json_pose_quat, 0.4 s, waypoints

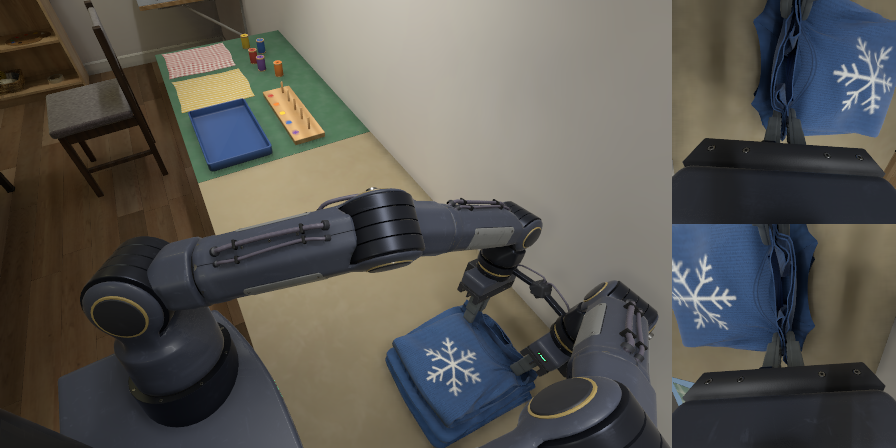R 597 -98 846, -25 14 -96, 97 5 -25, 7. L 592 29 844, -24 -16 -96, -97 -5 25, 8. Base. Camera 178 -172 1559, 30 59 -75, 88 -47 -2
{"right": {"position": [0.597, -0.098, 0.846], "rotation": [0.139, -0.689, -0.710, 0.039], "gripper": 0.007}, "left": {"position": [0.592, 0.029, 0.844], "rotation": [0.142, 0.723, -0.675, -0.033], "gripper": 0.008}, "base": [0.000, 0.000, 0.000]}

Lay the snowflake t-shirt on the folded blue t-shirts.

{"right": {"position": [0.591, -0.097, 0.843], "rotation": [0.139, -0.688, -0.711, 0.043], "gripper": 0.005}, "left": {"position": [0.587, 0.031, 0.844], "rotation": [0.138, 0.724, -0.675, -0.033], "gripper": 0.005}}
